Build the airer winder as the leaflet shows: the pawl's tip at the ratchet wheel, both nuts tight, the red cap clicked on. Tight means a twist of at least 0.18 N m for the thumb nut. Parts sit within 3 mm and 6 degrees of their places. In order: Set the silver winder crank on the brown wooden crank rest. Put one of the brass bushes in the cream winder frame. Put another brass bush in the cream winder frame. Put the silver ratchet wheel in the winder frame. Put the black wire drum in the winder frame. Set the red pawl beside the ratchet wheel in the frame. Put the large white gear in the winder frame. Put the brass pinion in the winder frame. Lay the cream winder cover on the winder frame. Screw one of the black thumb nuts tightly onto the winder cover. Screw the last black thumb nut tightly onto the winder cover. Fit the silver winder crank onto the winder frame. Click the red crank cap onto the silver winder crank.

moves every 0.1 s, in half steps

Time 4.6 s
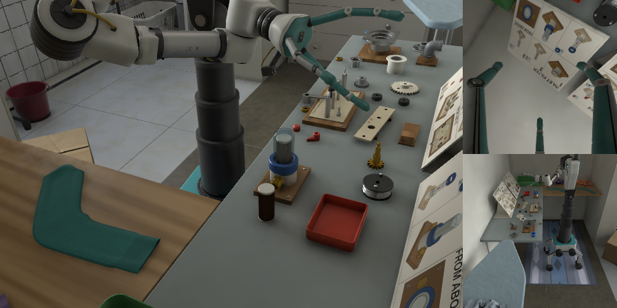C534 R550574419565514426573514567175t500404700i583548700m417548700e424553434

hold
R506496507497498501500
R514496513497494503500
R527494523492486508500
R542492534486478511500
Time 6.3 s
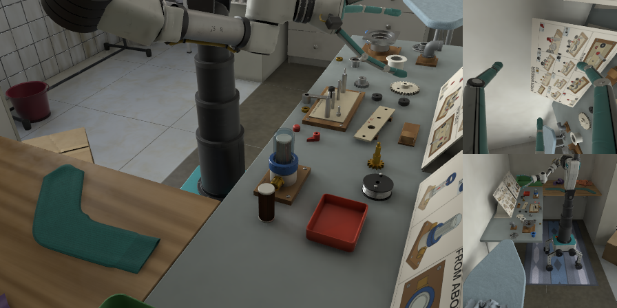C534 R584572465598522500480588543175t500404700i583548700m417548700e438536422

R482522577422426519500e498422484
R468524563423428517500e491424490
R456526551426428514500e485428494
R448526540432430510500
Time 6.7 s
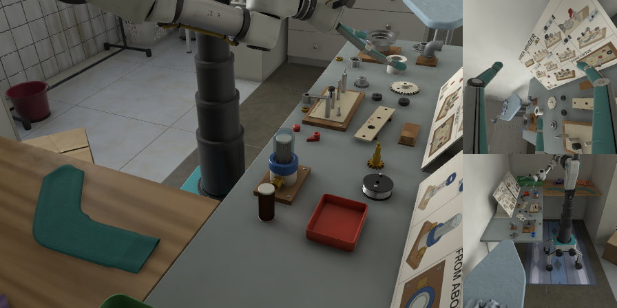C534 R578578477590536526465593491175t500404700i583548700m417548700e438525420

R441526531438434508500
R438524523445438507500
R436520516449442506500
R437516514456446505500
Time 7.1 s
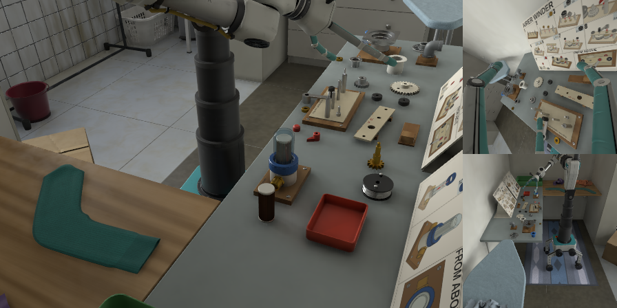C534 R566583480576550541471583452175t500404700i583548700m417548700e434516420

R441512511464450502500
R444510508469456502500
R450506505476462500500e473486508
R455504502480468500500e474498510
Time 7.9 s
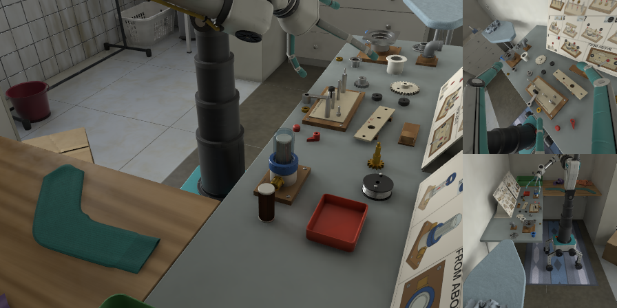C534 R551587481560561552492569428175t500404700i583548700m417548700e427511423

hold
R498498504
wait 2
R500494504
R499482506497500501500t500506500i495497500m505497500
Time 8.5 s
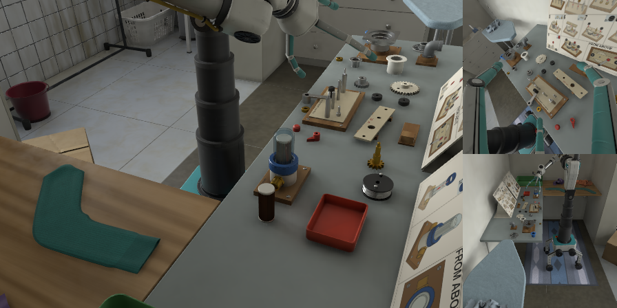C534 R551587481560561552492569428175t500404700i583548700m417548700e427511423

R500470509498500504500t500512500i490494500m510494500
R499466517497502507500t500512500i490494500m510494500
R497474523496504514500t500511500i491495500m509495500
R495492533493506521500t500511500i490495500m510495500
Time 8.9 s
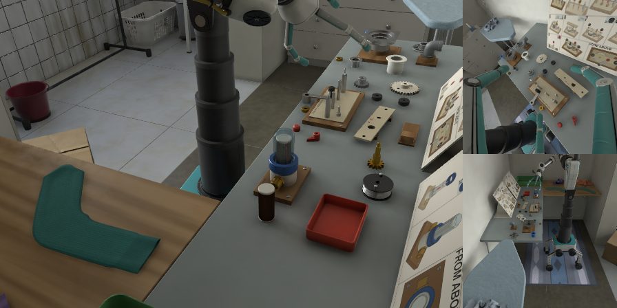C534 R551583483558565550488567427148t500420700i570540700m430540700e427510423

R492512543490510528500t500511500i490495500m510495500
R492530553487514536500t500511500i491494500m509494500
R493544560484518543500t500511500i491494500m509494500
R493550567479522548500t500511500i490494500m510494500
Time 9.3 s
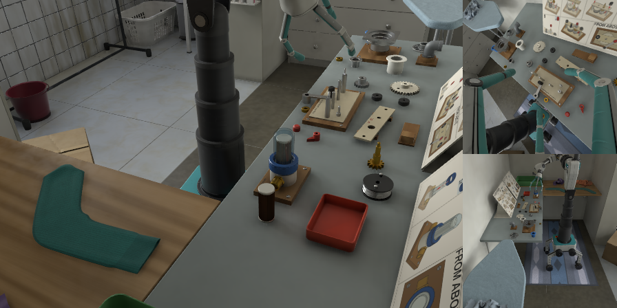C534 R548589491547578542471558424118t500435700i557533700m443533700e436515419

R493554567477524549500t500511500i490495500m510495500e647576477
R493554571473528547500t500511500i490495500m510495500
R493556571473528547500t500511500i490494500m510494500
R492556575471528546500t500512500i490494500m510494500
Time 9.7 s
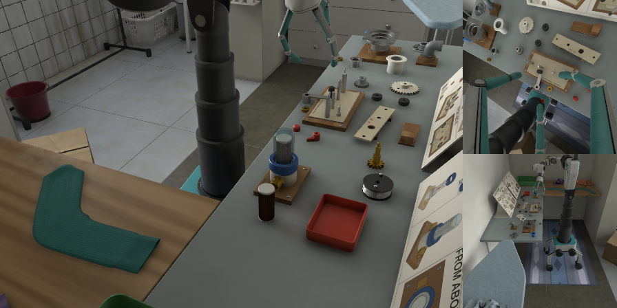C534 R546599501528592526447537424089t500450700i544526700m456526700e463529416

R492556573469528546500t500512500i490494500m510494500
R489554570469528541500t500512500i490494500m510494500
R492550564471526536500t500512500i490494500m510494500
R491552555474522530500t500512500i489494500m511494500
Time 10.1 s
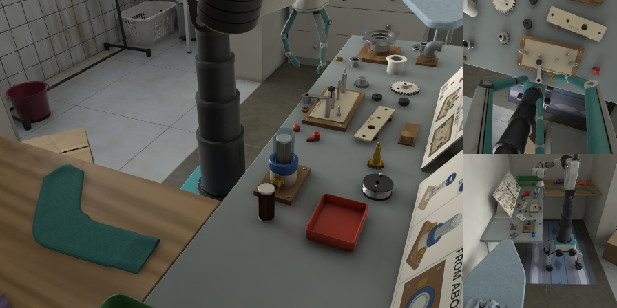C534 R544609510509599508430512429059t500466700i532518700m468518700e495541425

R492552544479516524500t500512500i489494500m511494500
R494548530485510515500t500506500i490495500m510494500
R495538517492506508500t500504500i495497500m505497500
R494524508t500504499i496498499m504498499
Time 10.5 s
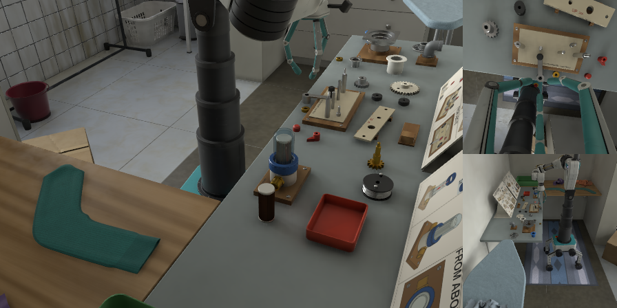C534 R543616515500600500426500433037t500475700i521513700m479512700e508548433

Rt500501500i499499500m501500500
hold
Rt500499500
hold
R499498502
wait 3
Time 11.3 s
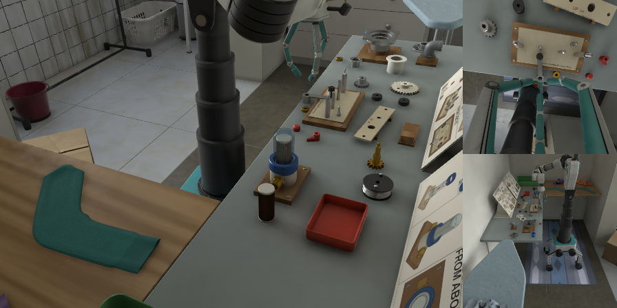C534 R542617514500600500425500433035t500476699i520512700m480512700e508549433

R499500502
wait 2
R499512502499498502500
R499526502
R498546504500496500500
R498560504
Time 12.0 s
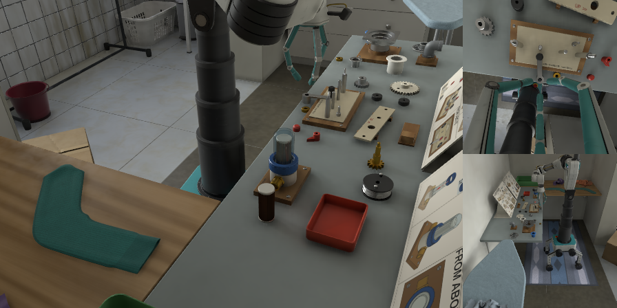C534 R542621514499600500426499433035t500476699i520512700m480512700e508550434

R498566504
R499562502
R497548501500500500500e487512501
R499534502e492506499
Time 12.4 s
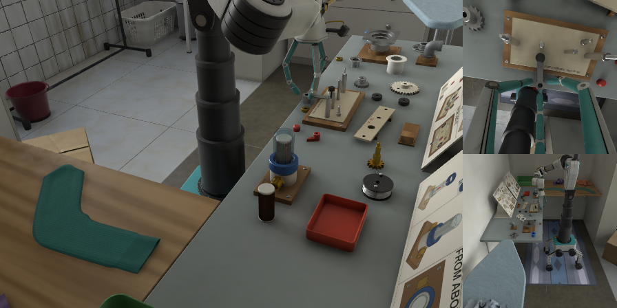C534 R542631514500600500427500432035t500476699i520512700m480512700e505554434

R499518502
hold
hold
hold
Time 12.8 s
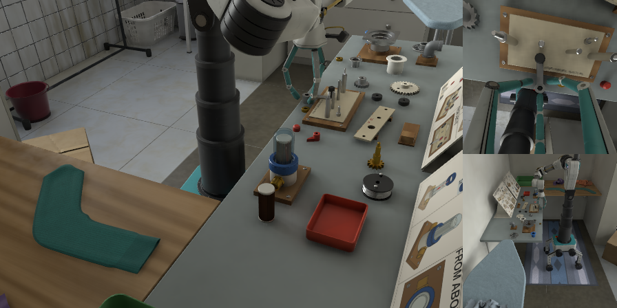C534 R542634514500600500427500432035t500476699i520512700m480512700e505555434

Rt500502500i497498500m503498500
Rt500504500i495497500m505497500
Rt500504500i495497500
Rt500504500i495497500m505497500
Rt500504500i495497500m505497500
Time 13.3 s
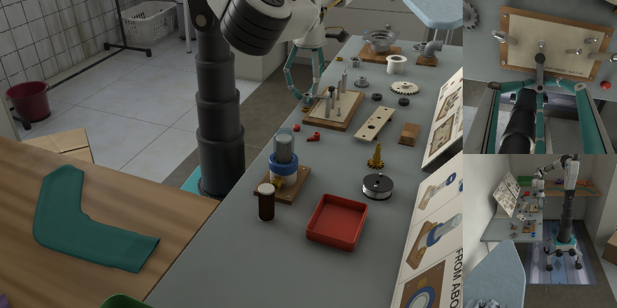C534 R542634514500600500427500432023t500481699i515509700m485509700e505555434

Rt500504500i495497500m505497500
Rt500504500i499500499m500500499
Rt500502499i495497498m505497498
Rt500508497i487492495m513492495
Rt500514495i479488492m521488492
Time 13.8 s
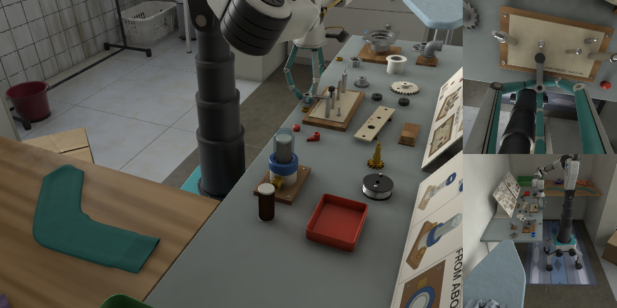C534 R542634514500600500427500432018t500484699i513507700m487507700e505555434

Rt500516494i478488490m522488490
R498490504m522489491
R498480504
R498464504m522488491
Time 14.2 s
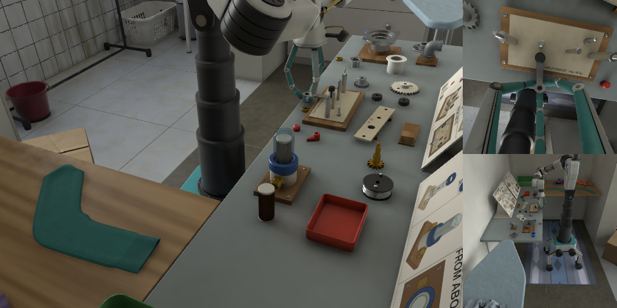C534 R542633514500600500427500432016t500485698i512507699m488507699e505554434

R499448502
R499430502
R499416502
R502412501500502500500
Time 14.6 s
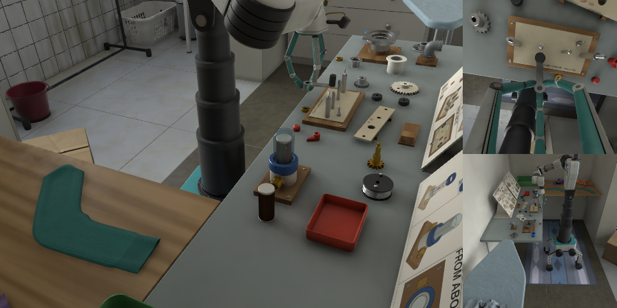C534 R542623514500600500427500432016t500485698i512507699m488507699e507551433

R505416498500504500500
R514432493497514501500
R524452484497524501500
R542476474497536501500
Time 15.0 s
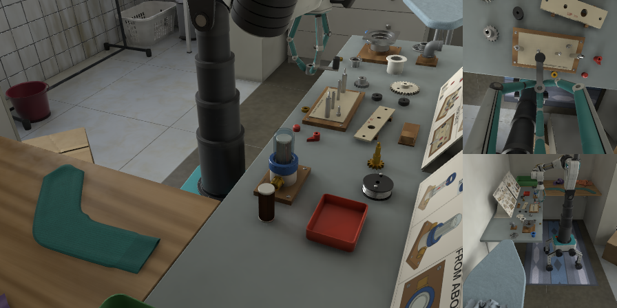C534 R544612513500600500423500437016t500485698i512507699m488507699e510546433

R555494463497548501500
R569510451498562499500
R581520444498572499500
R597528433496586498500
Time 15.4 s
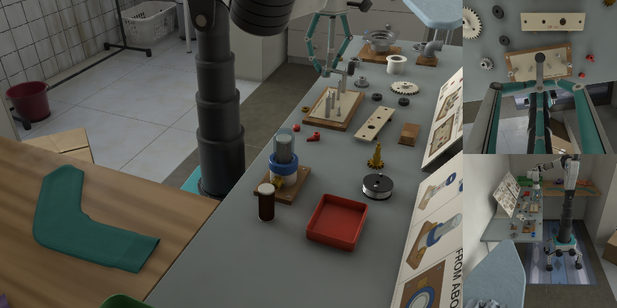C534 R554613506499600499407499463016t500485698i513507699m488507699e508546432

R609532425496596498500
R617536420494604498500
R623536418494608498500
R618534418493604497500
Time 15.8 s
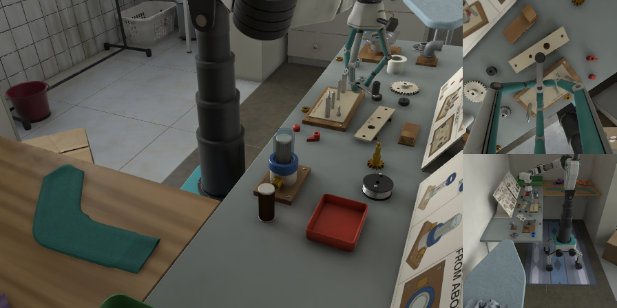C534 R573618493498600498402498518016t500485698i513507699m488507699e510548434

R611532424493598495500
R597528431493588495500t500514495i477489490
R585524441495576496500
R571520452495564496500
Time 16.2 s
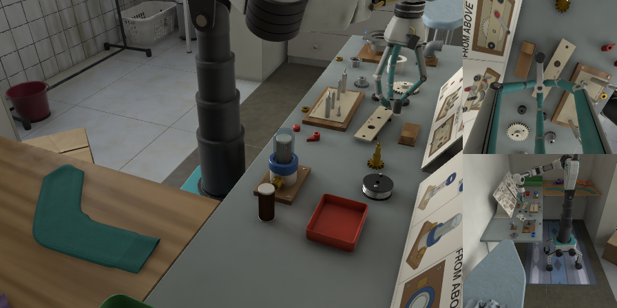C534 R590624480497600496424500565016t500485698i512507699m487507699e515550438

R558516462495552496500
R542510473497538497500
R530506480496526498500
R516502489498516499500
